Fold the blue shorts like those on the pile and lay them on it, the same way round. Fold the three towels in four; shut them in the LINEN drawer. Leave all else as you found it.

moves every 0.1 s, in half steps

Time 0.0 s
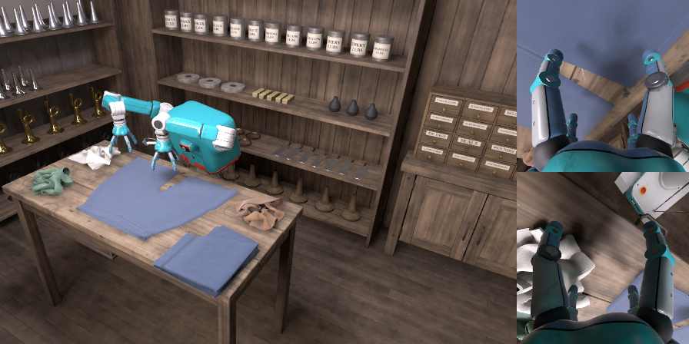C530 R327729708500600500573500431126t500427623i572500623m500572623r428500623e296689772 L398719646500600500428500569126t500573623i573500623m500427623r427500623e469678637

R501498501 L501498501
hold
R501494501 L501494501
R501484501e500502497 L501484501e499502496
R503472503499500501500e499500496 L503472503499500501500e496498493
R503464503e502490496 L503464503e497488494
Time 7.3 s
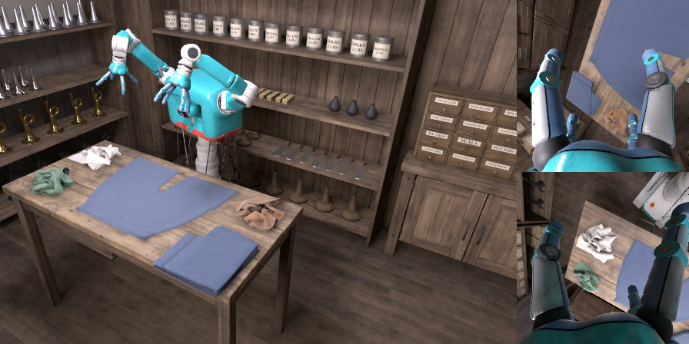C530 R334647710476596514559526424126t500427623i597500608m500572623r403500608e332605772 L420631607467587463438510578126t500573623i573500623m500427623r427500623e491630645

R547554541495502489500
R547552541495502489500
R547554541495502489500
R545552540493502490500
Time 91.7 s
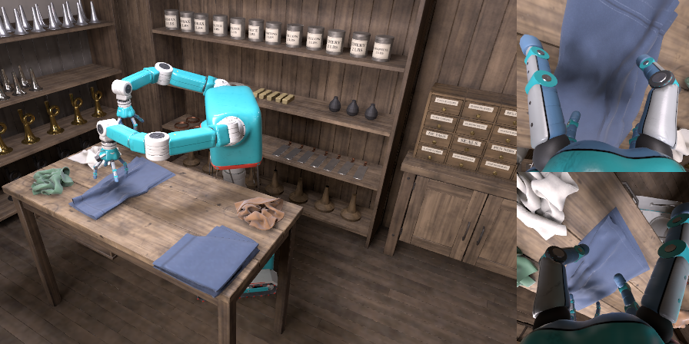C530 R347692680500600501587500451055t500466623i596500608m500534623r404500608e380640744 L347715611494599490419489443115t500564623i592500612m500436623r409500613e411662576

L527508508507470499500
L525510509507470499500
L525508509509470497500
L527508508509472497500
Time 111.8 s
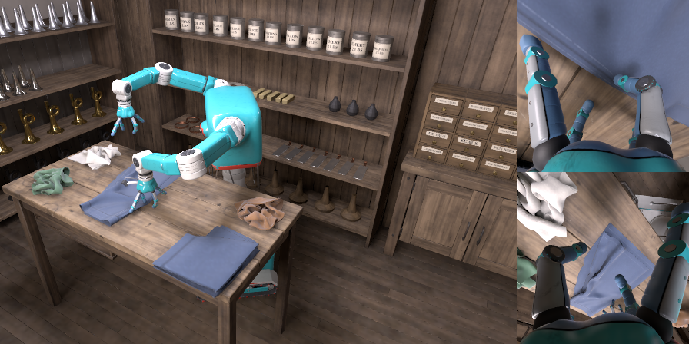C530 R347692680500600501585500448065t500460623i596500608m500539623r404500608e380640745 L390738590499600500420499560045t500529623i592500612m500471623r410500614e447664548

R500500511500522500500
R500502514500526500500
R498502516500530500500
R498502516500530500500
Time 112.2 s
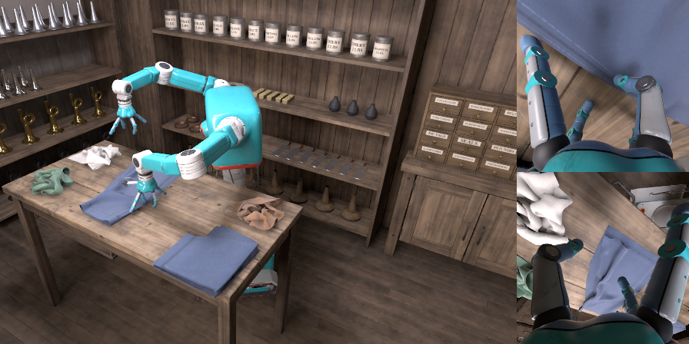C530 R347693683500600501574500433074t500456623i596500608m500544623r404500608e380640748 L390738590499600500420499560045t500529623i592500612m500471623r410500614e447664548

R499502517500530500500 L504502499
R499502517500530500500e501490516
R499502517501532501500
R498500516500532503500
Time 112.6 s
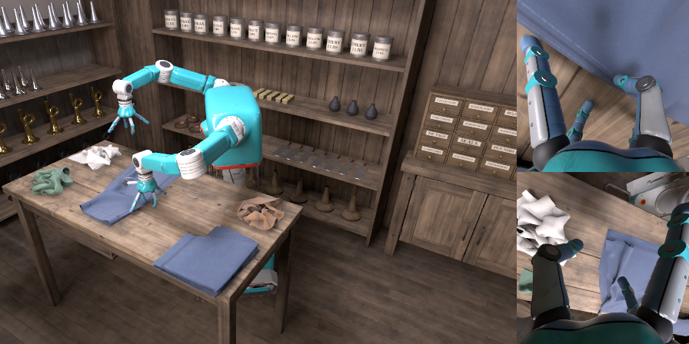C530 R346694687500600501556500417074t500456623i596500608m500544623r404500608e380638751 L390738590499600500420499560045t500529623i592500612m500471623r410500614e447664548

R498502516500530500500
R498502516500530500500
R499502517500530500500
R499502517500530500500
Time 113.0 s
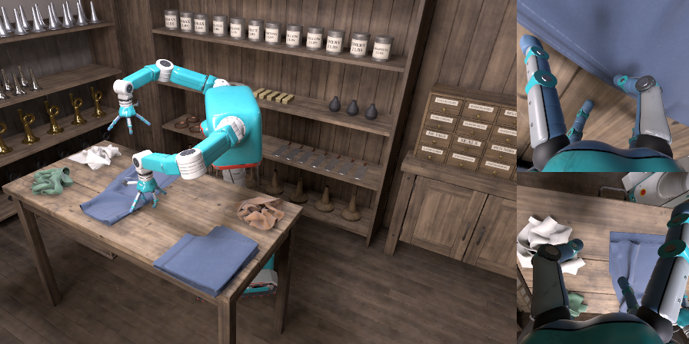C530 R345695690500600500536500407074t500456623i596500608m500544623r404500608e379638754 L390738590499600500420499560045t500529623i592500612m500471623r410500614e447664548

R499502517500530500500
R500502514500532500500 Lt500498499
R498502516500532500500
R498502516500530500500e504492513
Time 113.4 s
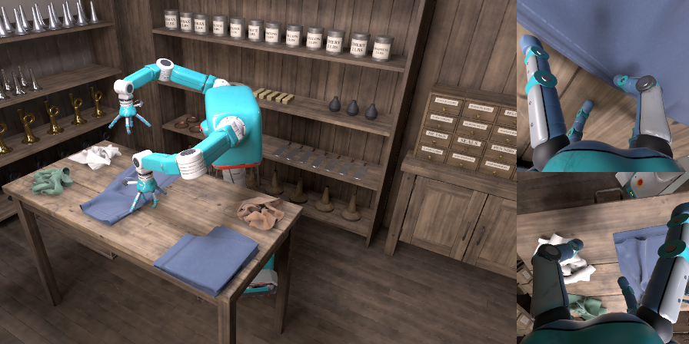C530 R345696694501600500513500401074t500456623i596500608m500544623r404500608e379638757 L390738590499600500420499560045t500529623i592500612m500471623r410500614e447664548

R499502517499530501500
R499500517500530503500 L504500499t500498500
R499502517500530500500
R498502516500530500500
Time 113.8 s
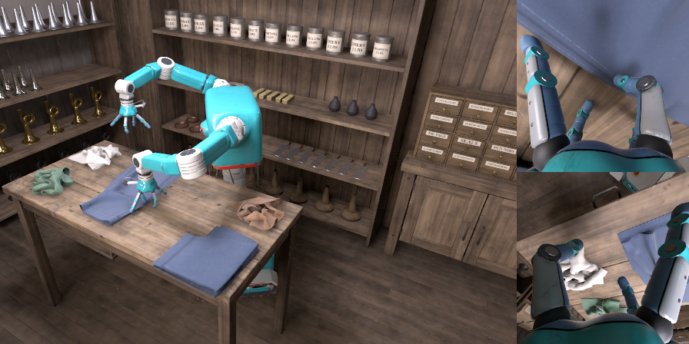C530 R344697697500600500490500400074t500456623i596500608m500544623r404500608e380637760 L390738590499600500420499560045t500529623i592500612m500471623r410500614e447664548

R498502516500530500500
R501502516500530500500
R501502516500532500500
R498502516500532500500e504492510 Lt500498500
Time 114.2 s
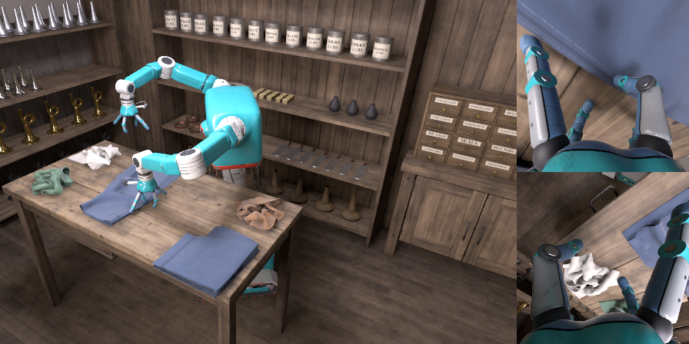C530 R344698701500600500467500406074t500456623i596500608m500544623r404500608e380637763 L390738590499600500420499560045t500529623i592500612m500471623r410500614e447664548

R498502516500530500500
R500500514500526500500
R501500513500524500500
R501500510500518500500
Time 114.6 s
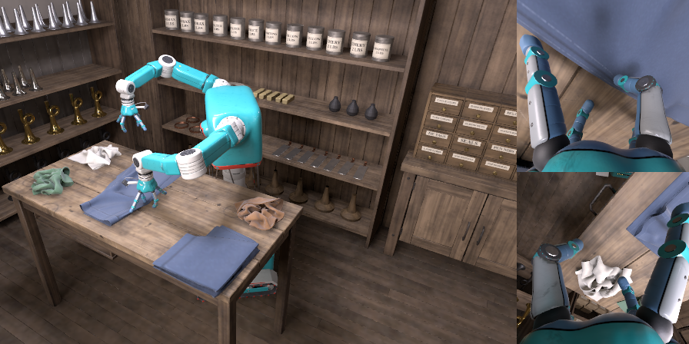C530 R343699704500600500448500414074t500456623i596500608m500544623r404500608e381635765 L390738590499600500420499560045t500529623i592500612m500471623r410500614e447664548

R500500506501512501500
R500498503
R501496501500502500500
hold
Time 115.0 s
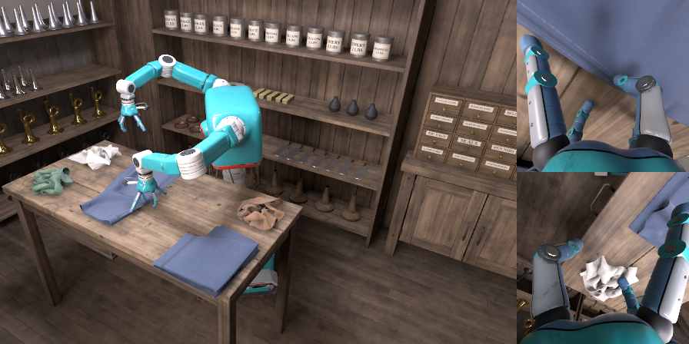C530 R343699705500600500443500418074t500456623i596500608m500544623r404500608e381635766 L390738590499600500420499560045t500529623i592500612m500471623r410500614e447664548

hold
R501498499
L501502501 B500500501
R503498497 B500500502
R502496496500498500500 L500502500499502499500 B500500505
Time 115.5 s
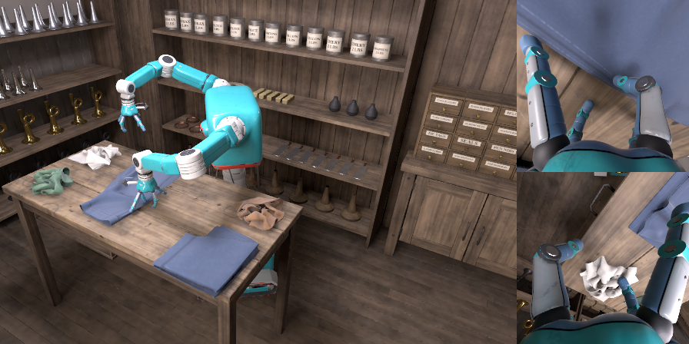C530 R343699705500600500443500418074t500456623i596500608m500544623r404500608e381635766 L390738590499600500420499560044t500528623i592500612m500471623r410500614e446664548

R500496492 L500500500 B500500508
R500496489500498500500 L500500503 B500500510
R503496489 L498502504500502497500t500499500 B500501511
R503498492500498500500 L494502505 B500501513
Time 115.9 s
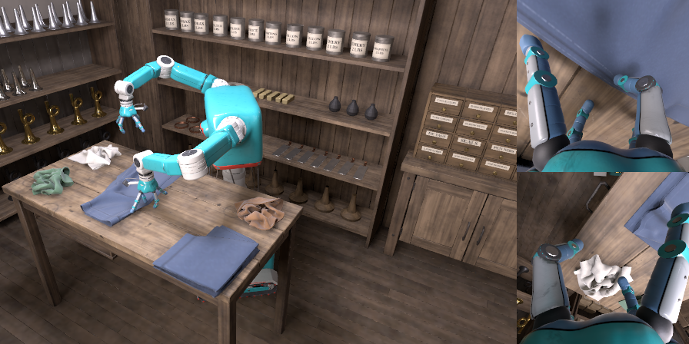C530 R342699700500600500447500415074t500456623i596500608m500544623r404500608e379636762 L391738590500600500420499559045t500529623i592500612m500471623r410500614e448665548

R500498492 L491502508499504499500 B500501514
R502498490 L490502510499504499500 B500502515
R503496492 L486502511499506499500t500497500 B500503516
R502496493500498500500 L483502514499506499500 B500503517
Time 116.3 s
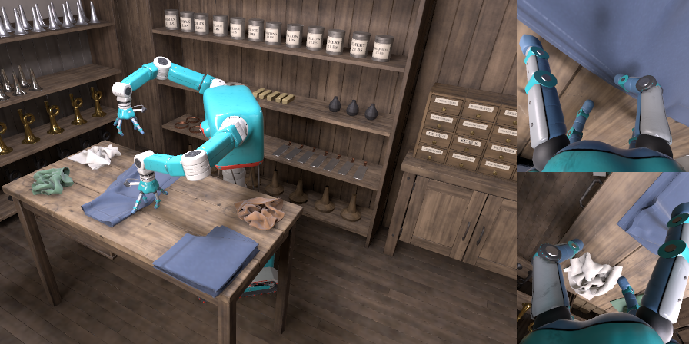C530 R342699693500600500451500413074t500456623i596500608m500544623r404500608e376636757 L392738589500600500419499559046t500530624i592500612m500471623r410500614e451666549

R502496493 L483502514499506499500 B500504518
R503498492 L481502515499506499500t500496499 B500505520
R505498490 L478502515499508499500 B500506521
R503498492499498501500 L475504518499508499500 B500507521
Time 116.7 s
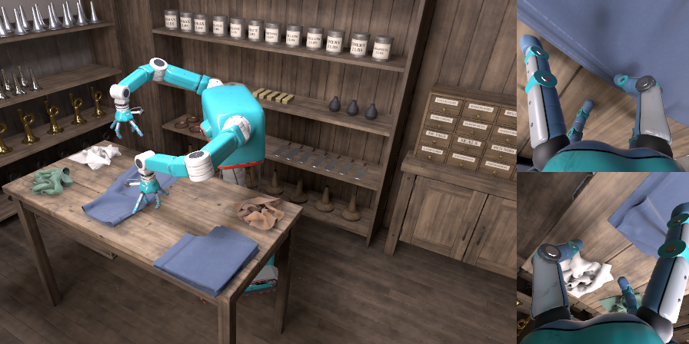C530 R342699684501600500457500410074t500456623i596500608m500544623r404500608e372637750 L393737588499600500418499558045t500530623i592500612m500471623r410500614e454668551

R502498493 L474502519499508499500 B500507522
R502496493 L474502519499508499500t500497499 B500508523
R503496492 L474502519499508499500 B500509523
R504496493 L472502520499510499500 B500510523
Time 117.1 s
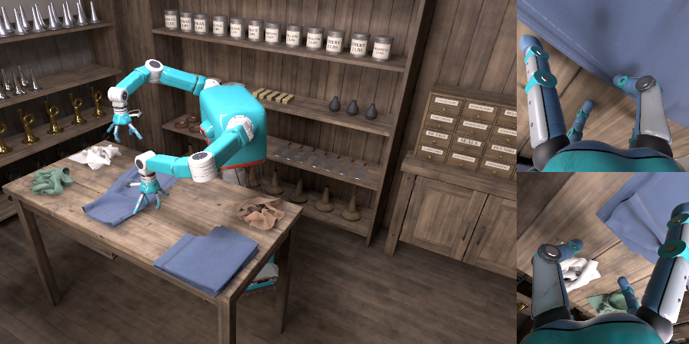C530 R343699674500600499464500407074t500456623i596500608m500544623r404500608e368637742 L394738588500600500418500557044t500529623i592500612m500471623r410500614e456670553

R503498494 L471502522499510499500 B499511524
R503498494 L470502523499510499500 B499512524
R506498495 L472502523499510499500 B500513526
R506498492501498501500 L471502522500510500500t500499500 B500515525
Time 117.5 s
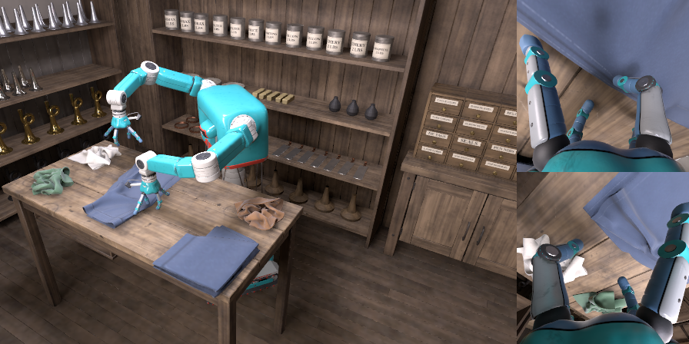C530 R345699664500600499471499404074t500456623i596500608m500544623r404500608e364637733 L395738587500600500418500557044t500528623i592500612m500471623r410500614e459671556

L467502523500510500500 B499516522
R501496501500502500500 L467500526499510499500 B499517522
R504494502 L469500526499510499500t500502501 B499518524
R504496496500500500500 L470502523500508500500t500503501 B499519522
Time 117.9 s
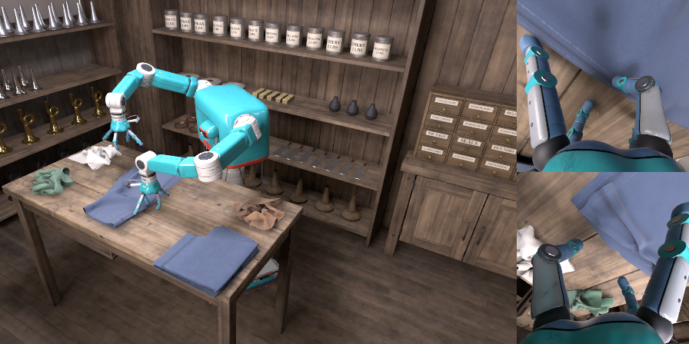C530 R347699655500600500478500402074t500456623i596500608m500544623r404500608e361637726 L394738587500600500418500557042t500526622i592500612m500471623r410500614e460673559

L470500523500508500500t500503501 B498520521
R503498500 L471500522499510499500t500504502 B498521521
R503498500 L472500523499510499500 B499522523
R504498496 L475502520500508500500t500504502 B499523520
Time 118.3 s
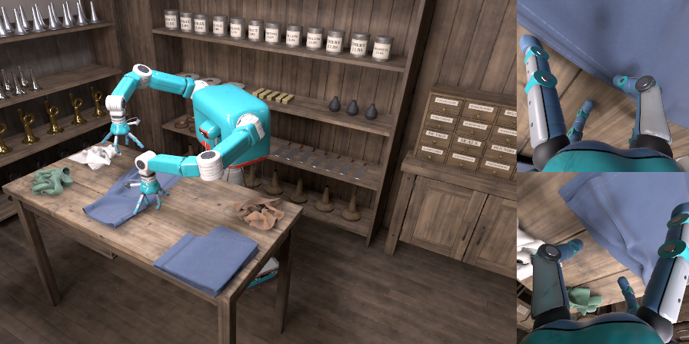C530 R350699646500600500486500401074t500456623i596500608m500544623r404500608e358637717 L394737587500600500418500557045t500529623i592500612m500471623r410500614e462674563

R500498500500502500500e503494497 L471504519500508500500t500502501 B498524513
R500498508 L470502523499508499500 B498524515
R503496503 L477502522499508499500 B498525518
L483502514500506500500t500505501 B498526514
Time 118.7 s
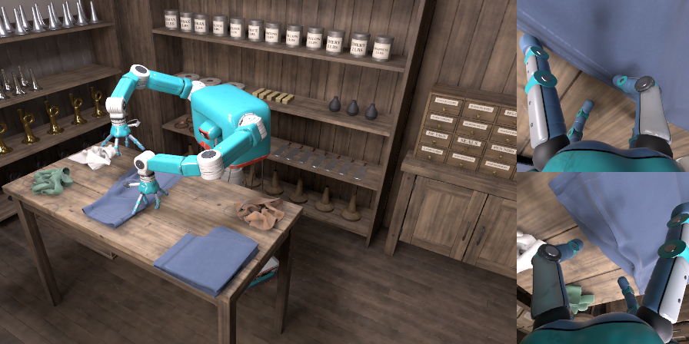C530 R352699641500600500489500401074t500456623i596500608m500544623r404500608e357636713 L393738587500600500418500558043t500528623i592500612m500471623r410500614e462674566

R501498501 L483502516500506500500 B497526513
R501496504500502500500 L483502516499506499500t500505501 B497527512
R501496504 L484502515499506499500t500505501 B498527513
L488502511 B498528510
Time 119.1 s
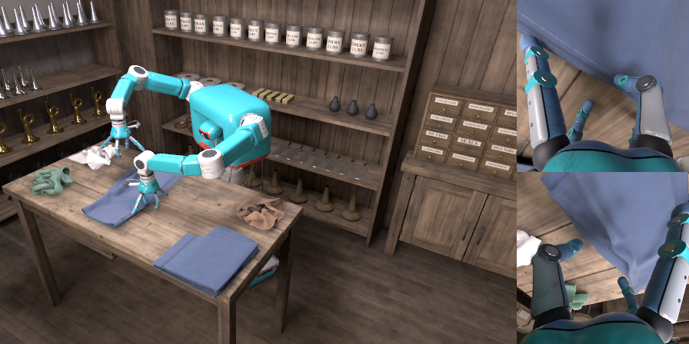C530 R354699637500600500492500400074t500456623i596500608m500544623r404500608e356636708 L393737587500600500419500558047t500531623i592500612m500471623r410500614e463675568

R498498504500502500500 L487502509500504500500t500502501 B497529503
R495498513500504500500 L484502512499506499500t500502501 B497529502
R497498511 L487502512
hold
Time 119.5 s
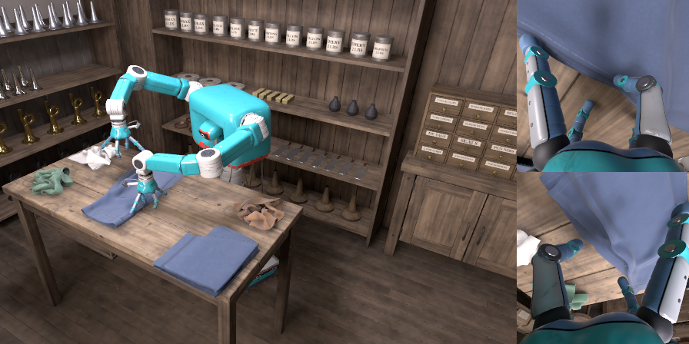C530 R353699637500600500491500400074t500456623i596500608m500544623r404500608e355636709 L390738589500600500420500560044t500528623i592500612m500471623r410500613e460675570

R501496504 L498502504
hold
R499498501
R499498501 L500502503t500505502
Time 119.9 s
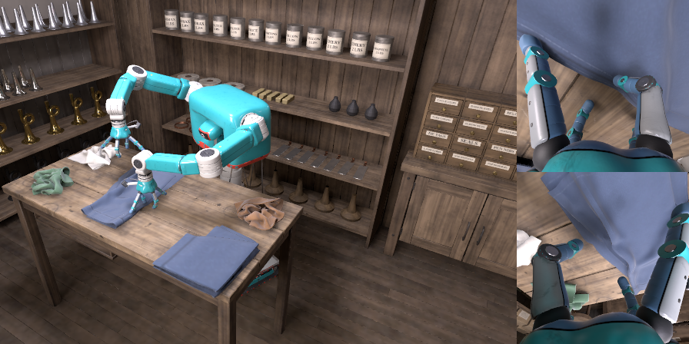C530 R353699637500600500491500400074t500456623i596500608m500544623r404500608e355636709 L390738589500600500420500560044t500528623i592500612m500471623r410500613e460675570

L500502503500502500500
hold
hold
hold
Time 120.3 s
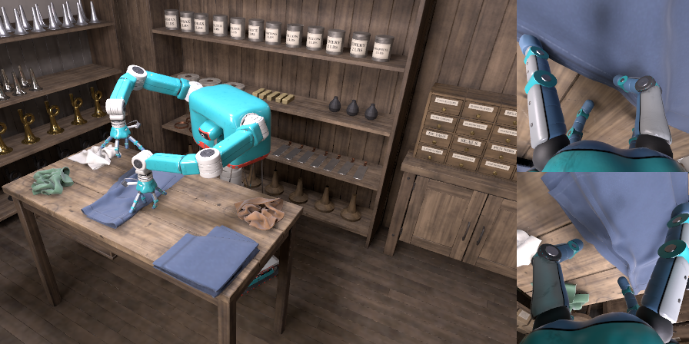C530 R353699638500600500491500400074t500456623i596500608m500544623r404500608e354636709 L390737589500600500420500560044t500528623i592500612m500471623r409500613e460675570

R501514507500502500500 L501498501500500500500 B500500500
R502534511500506500500 Lt500506502
R499558517500510500500 L497500500i502500498
R506568519500512500500 L507498499t500503501
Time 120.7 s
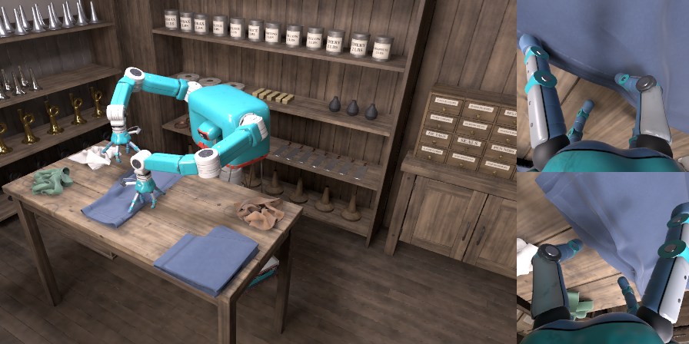C530 R352709640500600500486500401074t500456623i596500608m500544623r404500608e352639711 L389737589499600500421499561048t500533625i592500612m500471623r409500613e459675570

R508574520500512500500e489528502 Lt500502500
R502578520500512500500 Lt500499500i502500498
R501580518500510500500 L499500501t500498499
R502576517500508500500 Lt500497499
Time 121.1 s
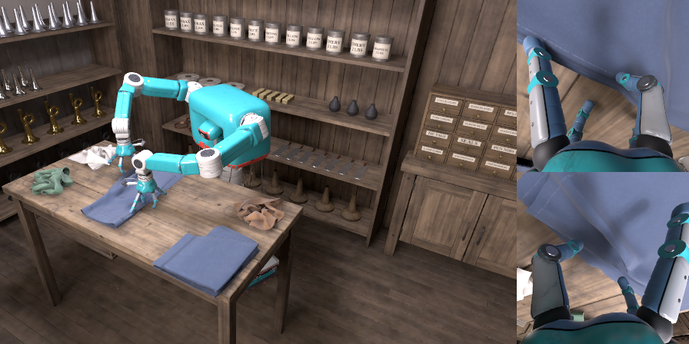C530 R353726644500600501478501402074t500456623i596500608m500544623r404500608e350645711 L390737589499600500420499560048t500533624i590500614m500471623r409500613e460675570

R501562513 L500500503t500497499
R501544507 Lt500497499i504500497
R500522503
Lt500498500
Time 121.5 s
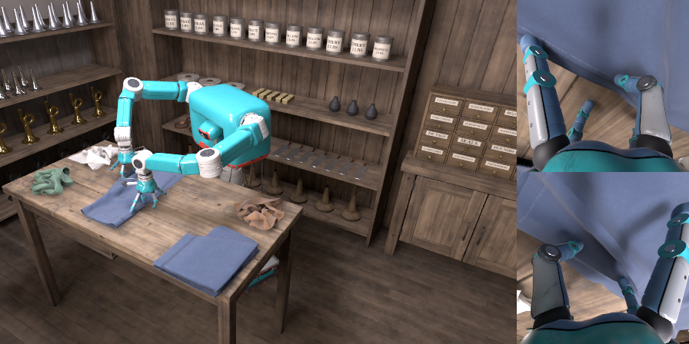C530 R353735645500600500477500403074t500456623i596500608m500544623r404500608e349651711 L390737589499600500420500560046t500530623i592500612m500471623r409500613e460675570

Lt500498500i503500497
Li503500497
Li503500497
Li502500498
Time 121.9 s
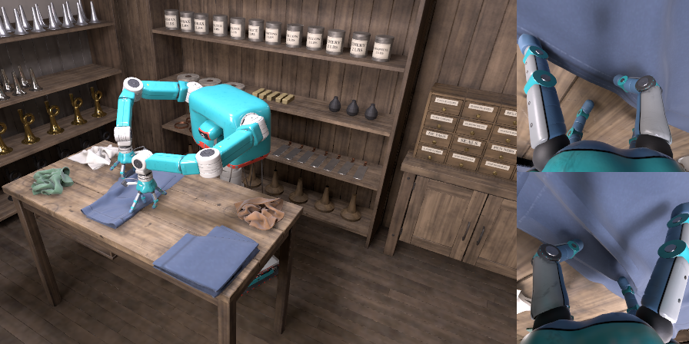C530 R353735645500600500477500403074t500456623i596500608m500544623r404500608e349651711 L390737589500600500420500560044t500529623i593500612m500471623r409500613e460675570

hold
hold
Li502500498
Li502500498
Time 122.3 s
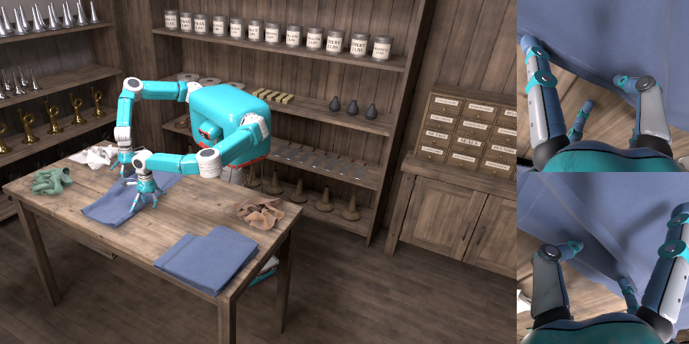C530 R353735645500600500477500403074t500456623i596500608m500544623r404500608e349651711 L390737589500600500420500560044t500529623i591500613m500471623r409500613e460675570

Li502500498
hold
hold
R503498500
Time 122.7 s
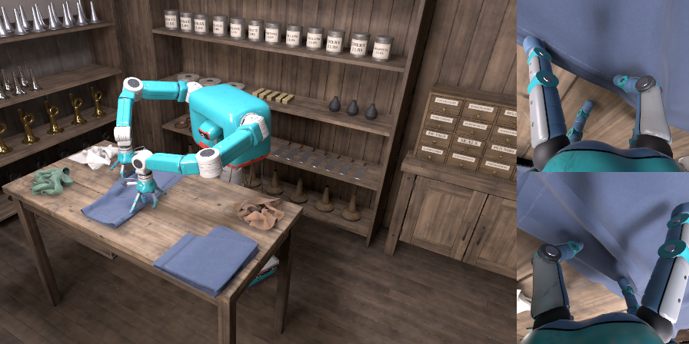C530 R353735645500600500477500403074t500456623i596500608m500544623r404500608e349651711 L390737589500600500420500560044t500529623i590500614m500471623r409500613e460675570

R503502500e503496497
R501504501
R501504501 Lt500501500
R501504501
